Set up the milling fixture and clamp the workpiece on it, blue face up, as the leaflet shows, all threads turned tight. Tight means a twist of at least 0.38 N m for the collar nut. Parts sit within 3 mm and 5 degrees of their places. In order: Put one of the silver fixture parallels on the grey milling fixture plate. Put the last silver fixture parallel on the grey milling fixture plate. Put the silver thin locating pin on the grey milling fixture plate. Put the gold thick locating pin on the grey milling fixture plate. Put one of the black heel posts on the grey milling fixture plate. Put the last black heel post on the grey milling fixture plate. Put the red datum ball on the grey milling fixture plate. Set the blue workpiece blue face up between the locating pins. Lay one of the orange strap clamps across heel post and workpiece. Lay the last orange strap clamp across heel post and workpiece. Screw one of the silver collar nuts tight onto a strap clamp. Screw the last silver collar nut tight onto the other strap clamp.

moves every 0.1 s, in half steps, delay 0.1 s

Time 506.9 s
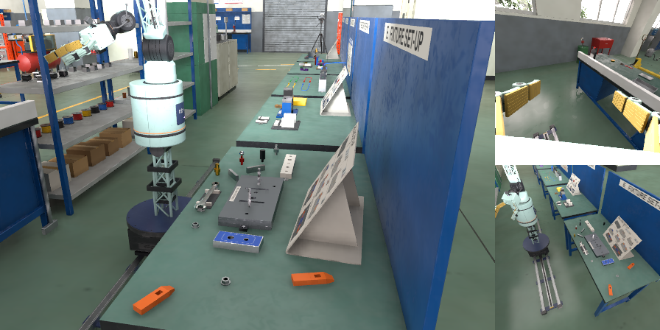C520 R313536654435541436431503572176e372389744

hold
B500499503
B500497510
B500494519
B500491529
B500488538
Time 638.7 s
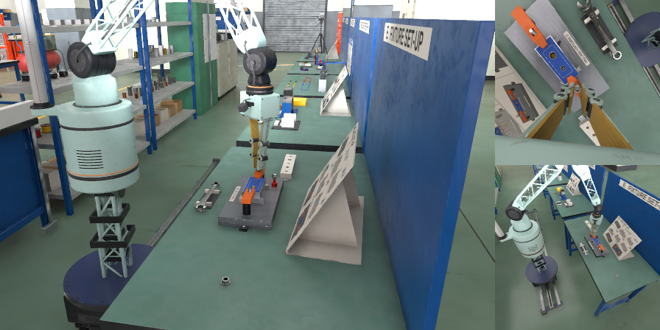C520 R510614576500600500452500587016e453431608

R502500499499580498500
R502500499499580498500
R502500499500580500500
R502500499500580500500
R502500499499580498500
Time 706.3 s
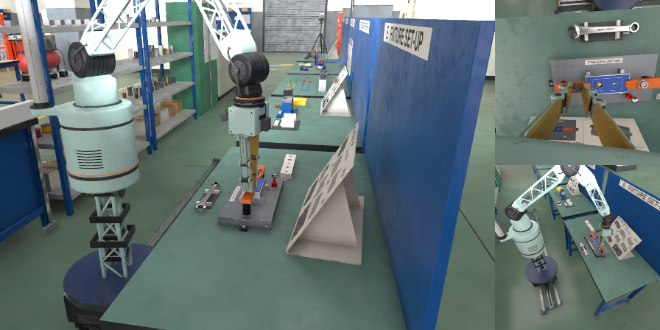C520 R501614533500600500524500597025e443440583

R500500500500422500500
R500500500498422501500
R499500498498420501500
R500500500500420500500
R500500500500420500500
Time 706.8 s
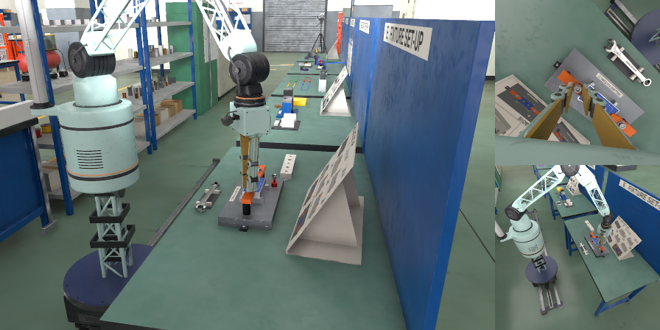C520 R501614533500600500449500586025e444440583

R500500500500420500500
R500500500500420500500
R500500500500422500500
R500500500500420500500
R500500500500420500500
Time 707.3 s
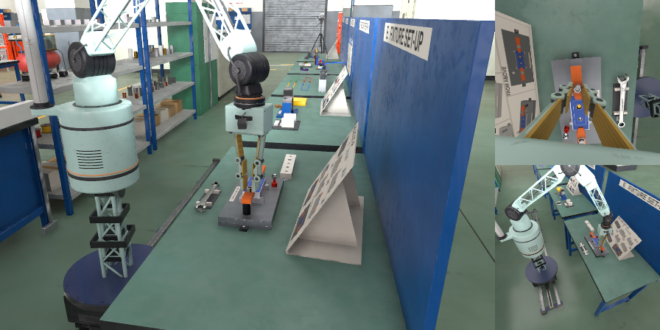C520 R501614533500600500403500525025e444440583

R500500500500440500500
R500500500500472500500
R500500500
hold
hold
R500500500500502500484
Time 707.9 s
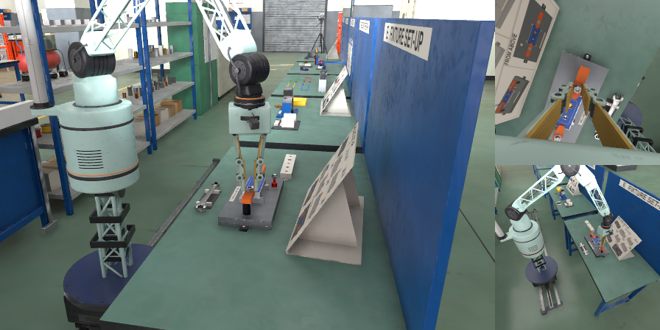C520 R501614533500600500400500497025e443440583

hold
R500500500500500500500
hold
hold
hold
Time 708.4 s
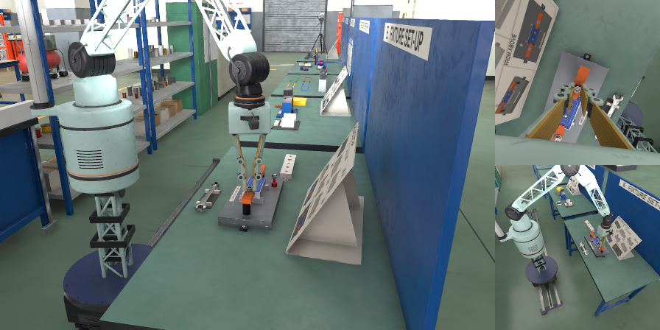C520 R501614533500600500400500498016e443440583

R500500500500518500500
R500500500500552500500
R500500500500574500500
R500500500500580500500
R500500500500580500500
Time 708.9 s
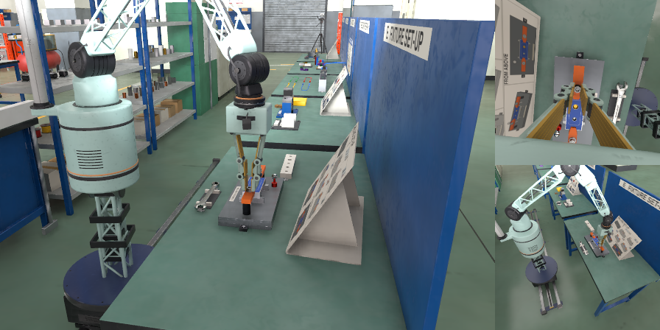C520 R501614533500600500408500539016e444440583

R500500500500578500500
R500500500500578500500
R500500500500580500500
R500500500500580500500
R500500500500580500500
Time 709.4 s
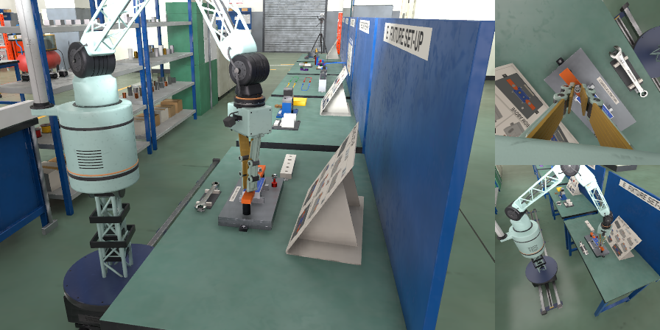C520 R501614533500600500462500592016e444440583

R500500500500580500500
R500500500500580500500
R500500500500580500500
R500500500500578500500
R502500499500580500500
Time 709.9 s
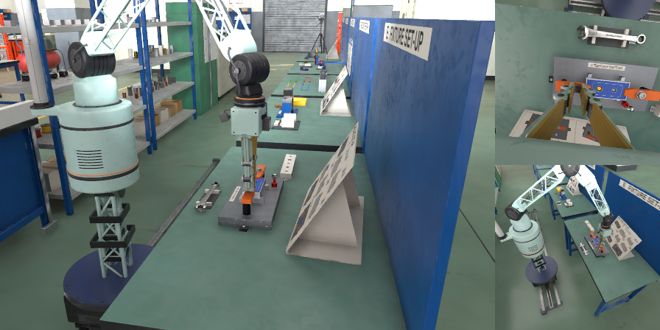C520 R501615533500600500538500593016e444440583

R502500499500580500500
R500500500500580500500
R500500500500580500500
R500500500500578500500
R499500498500578500500
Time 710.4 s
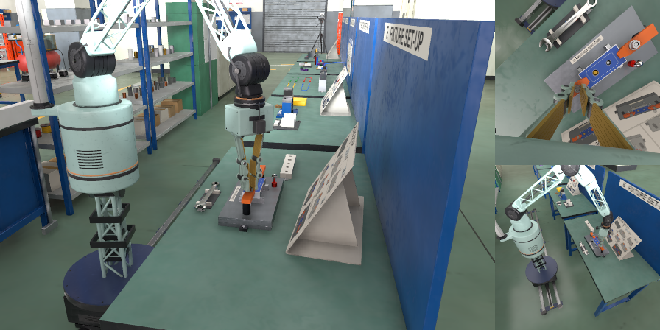C520 R501615533500600500592500539016e444440583

R499500498500580500500
R500500500500580500500
R500500500500580500500
R500500500500580500500
R499500498500580500500
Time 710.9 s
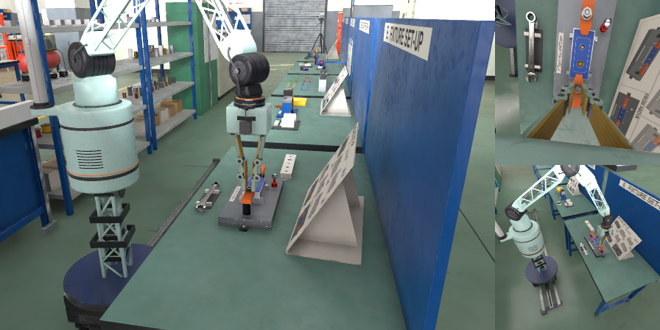C520 R501615533500600500593500463016e443440583

R499500498500580500500
R499500498500580500500
R500500500500580500500
R500500500500578500500
R499500498500578500500
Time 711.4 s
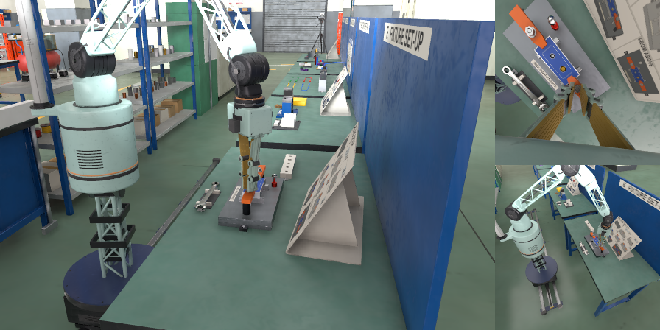C520 R501615533500600500540500409016e443440583

R499500498500580500500
R499500498500580500500
R500500500500580500500
R500500500500576500500
R500500500500548500500
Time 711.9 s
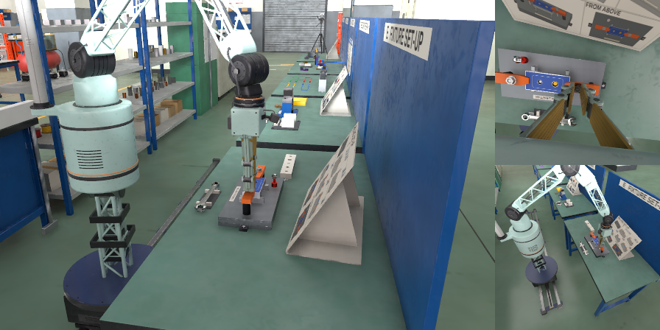C520 R501615533500600500465500406016e443440583

R499500498500516500500
hold
hold
R500500500500500500510
R500500500500500500509
hold
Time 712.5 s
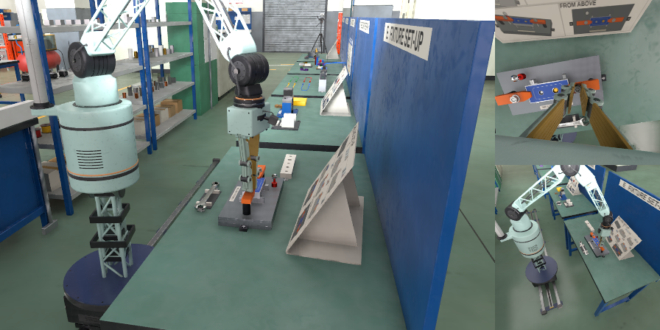C520 R501615533500600500452500412018e443440583

hold
hold
hold
R500500500500484500500
R500500500500452500500
R500500500500428500500
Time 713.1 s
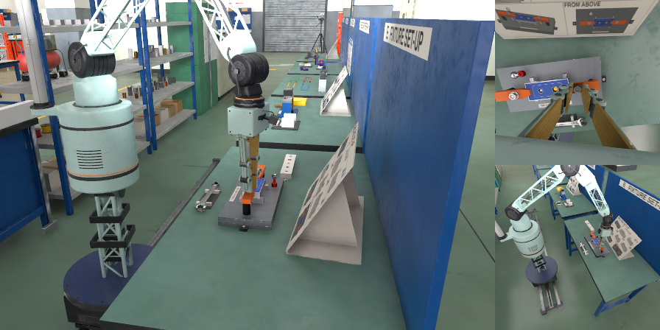C520 R501615533500600500467500405025e443440583

R500500500500420500500
R500500500500420500500
R500500500500420500500
R500500500500420500500
R500500500500420500500
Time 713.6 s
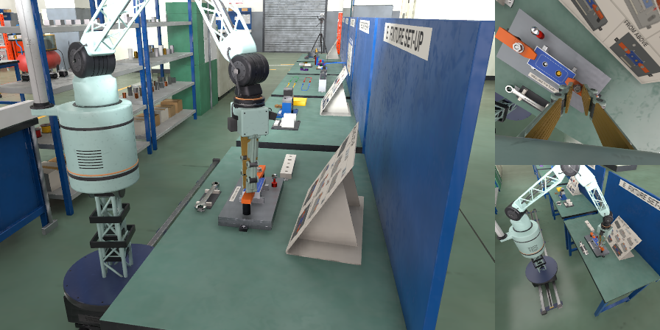C520 R501615533500600500543500410025e443440583

R500500500500420500500
R500500500500420500500
R500500500500420500500
R500500500500422500500
R500500500500422500500
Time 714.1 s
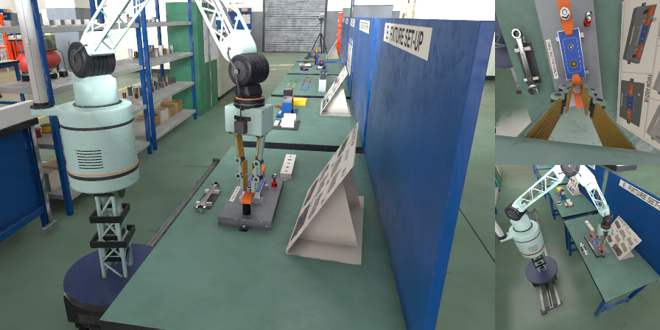C520 R501615533500600500591500459025e443440583

R500500500500420500500
R500500500500420500500
R500500500500420500500
R500500500500420500500
R500500500500420500500
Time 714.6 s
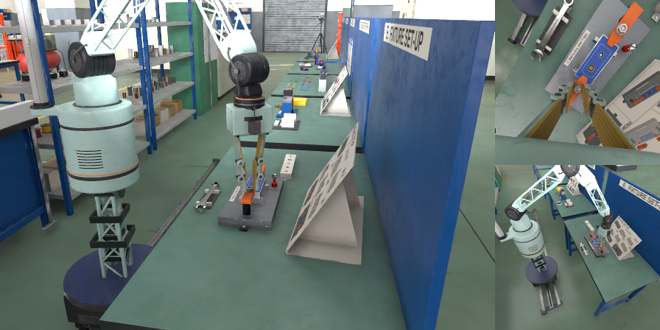C520 R501615533500600500591500543025e444440583

R500500500500420500500
R500500500500422500500
R500500500500422500500
R500500500500420500500
R500500500500420500500
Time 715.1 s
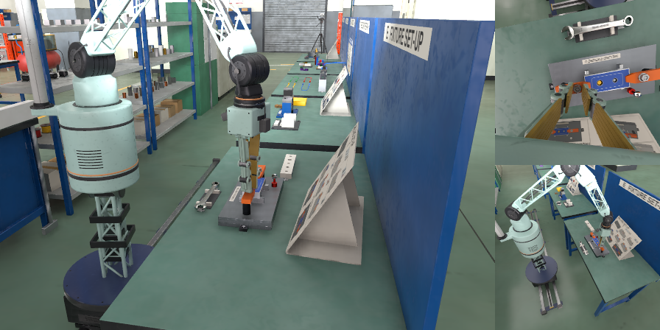C520 R501615533500600500542500591025e444440583

R500500500500420500500
R500500500500420500500
R500500500500420500500
R500500500500420500500
R500500500500422500500
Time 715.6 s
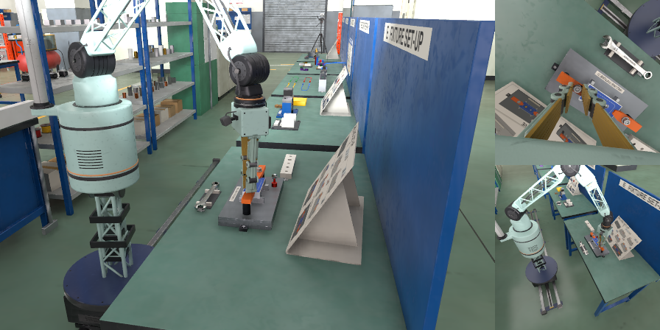C520 R501615533500600500459500591025e444440583

R500500500500422500500
R500500500500420500500
R500500500500420500500
R499500498500420500500
R499500498500420500500
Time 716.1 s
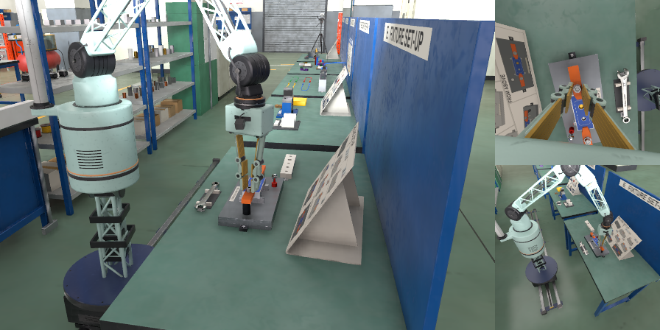C520 R501615533499600500407500536025e444440583

R500500500500422500500
R500500500500448500500
hold
hold
hold
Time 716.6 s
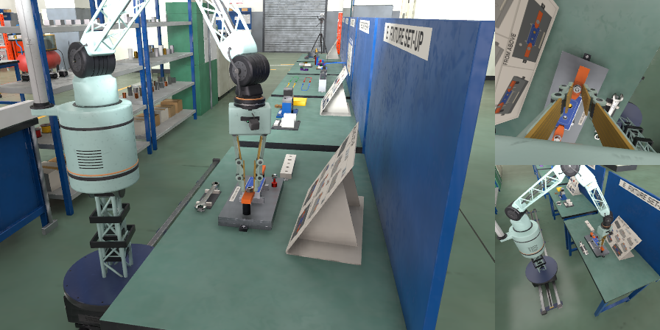C520 R501615533500600500400499498025e444440583

R500500500500500500475
hold
hold
hold
R500500500
hold
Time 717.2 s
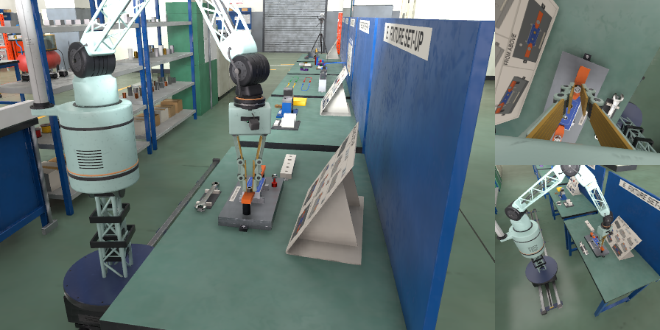C520 R501615533500600500400500498016e444440583

hold
hold
R500500500500514500500
R500500500500546500500
R500500500500570500500
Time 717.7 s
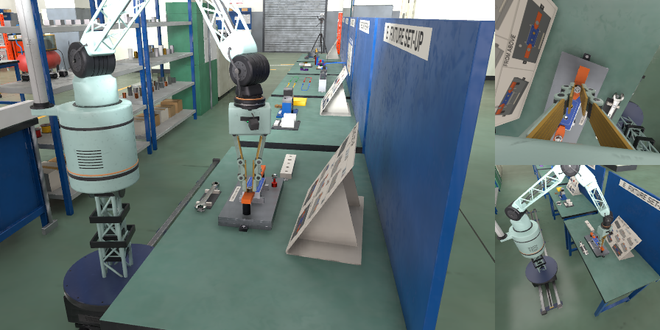C520 R501615533500600500400500507016e444440583

R500500500500578500500
R500500500500580500500
R500500500500580500500
R500500500500578500500
R500500500500578500500
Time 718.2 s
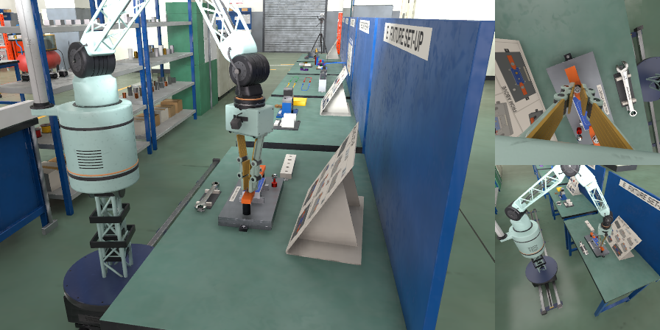C520 R501615533500600500433500574016e444440583

R500500500500580500500
R500500500500580500500
R502500499500580500500
R502500499500580500500
R502500499499580498500
